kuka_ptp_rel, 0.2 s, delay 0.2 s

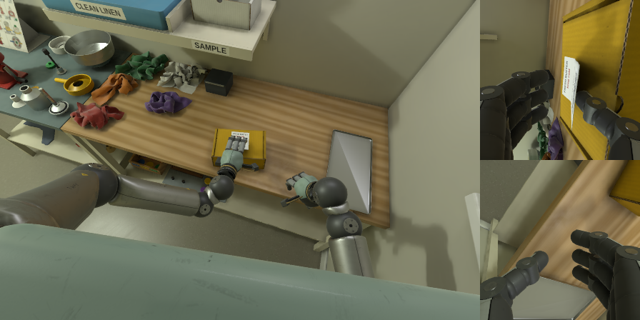R joints -16 4 -10 119 -15 -78 -10, 446 -146 135, 40 11 -91, 73 56 39, 25, tips 0 -22 145, 23 21 146, 0 21 146, -23 21 147. L joints 40 27 -106 84 57 -45 56, 603 86 134, 93 -8 -35, -35 2 -94, 29, tips 0 26 146, 23 -21 147, 0 -21 147, -23 -21 147. Torso joints 927. Base. Head 8 59. Camera 121 10 838, 51 8 -86, 15 -99 0

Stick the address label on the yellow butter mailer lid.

R: GRIP(25.8)
L: PTP_REL {A1 -0.96, A2 0.10, A3 -1.12, A4 2.12, A5 4.10, A6 -0.36, A7 -3.47}
L: GRIP(26.2)
